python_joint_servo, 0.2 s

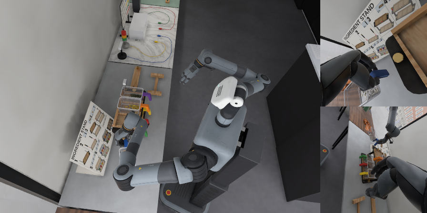R joints -50 56 50 140 104 -71 -68, 330 -398 380, 29 -11 -95, 33 94 0, 44, tips 16 16 124, 26 77 125, 6 77 124, -13 41 66. L joints 67 48 -87 110 54 -92 111, 512 121 239, -31 5 -95, -79 -57 23, 18, tips 16 -28 123, 25 -62 124, 6 -62 125, -14 -61 120. Torso joints 859. Base. Camera 142 534 1462, 20 -51 -84, -90 -43 5
right.servo_j([-0.880, 0.982, 0.878, 2.438, 1.821, -1.233, -1.194])
right.gripper.move(0.044)
right.move_thumb(0.016, 0.016, 0.124)
right.move_index(0.026, 0.077, 0.125)
right.move_middle(0.006, 0.077, 0.124)
right.move_ring(-0.013, 0.041, 0.066)
left.servo_j([1.163, 0.836, -1.522, 1.920, 0.944, -1.601, 1.945])
left.gripper.move(0.018)
left.move_thumb(0.016, -0.028, 0.123)
left.move_index(0.025, -0.062, 0.124)
left.move_middle(0.006, -0.062, 0.125)
left.move_ring(-0.014, -0.061, 0.120)
torso.move(0.859)
base.move(0.000, 0.000, 0.000)

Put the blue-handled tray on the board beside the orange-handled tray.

right.move_thumb(0.017, 0.016, 0.124)
right.move_ring(-0.013, 0.040, 0.066)
left.servo_j([1.190, 0.852, -1.526, 1.997, 0.925, -1.597, 1.849])
left.gripper.move(0.003)
left.move_thumb(0.022, -0.066, 0.105)
left.move_index(0.023, -0.040, 0.115)
left.move_middle(0.006, -0.048, 0.118)
left.move_ring(-0.014, -0.056, 0.119)
